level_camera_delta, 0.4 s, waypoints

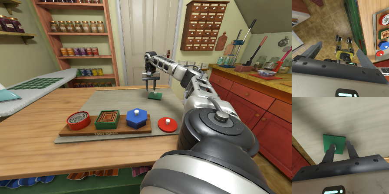R 35 287 623, 3 100 4, -100 3 -7, 38. L -367 -70 -70, 0 100 0, 51 0 86, 110. Base. Head -59 30. Camera 386, 0 49 87, 100 0 0

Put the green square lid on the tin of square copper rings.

R539525542497519504500 L500500500 B500500500 E500500
